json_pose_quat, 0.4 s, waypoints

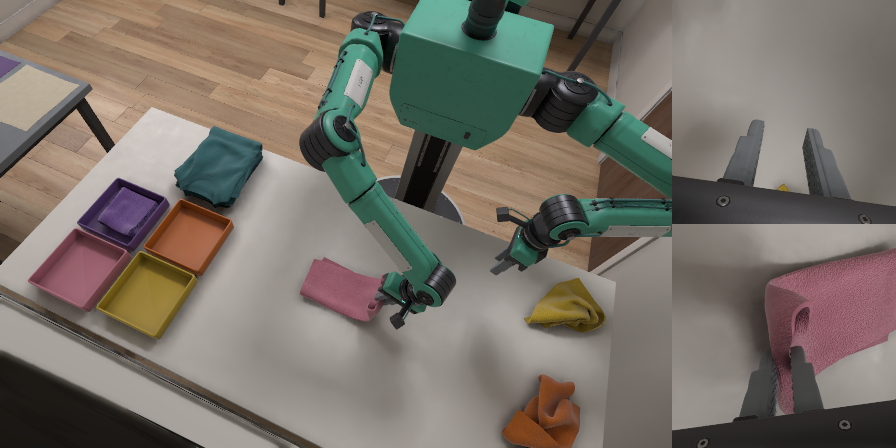R 590 31 71, 0 -42 -91, -1 -91 42, 12. L 433 254 182, 15 -20 -97, -97 14 -18, 34. Base. Camera 974 27 1049, -47 -17 -86, -41 91 4
{"right": {"position": [0.590, 0.031, 0.071], "rotation": [0.218, 0.976, -0.003, 0.002], "gripper": 0.012}, "left": {"position": [0.433, 0.254, 0.182], "rotation": [0.010, 0.645, -0.754, 0.126], "gripper": 0.034}, "base": [0.000, 0.000, 0.000]}

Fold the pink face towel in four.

{"right": {"position": [0.589, 0.058, 0.051], "rotation": [0.218, 0.976, -0.003, 0.003], "gripper": 0.009}, "left": {"rotation": [0.011, 0.645, -0.753, 0.127]}}
